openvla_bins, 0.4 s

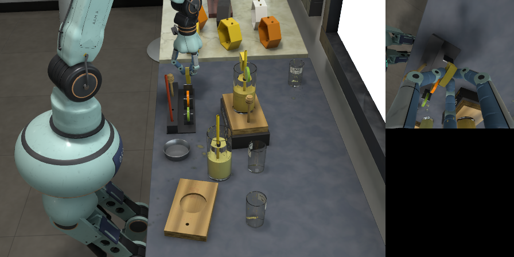R -13 -199 1655, 3 78 63, 100 -3 0, 13, tips 0 -17 146, 11 8 144, -11 8 144. Base. Camera 997, -4 -77 -63

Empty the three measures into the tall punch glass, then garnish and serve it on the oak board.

139 133 74 128 134 132 0 128 128 128 128 128 128 128 128 128 128 128 128
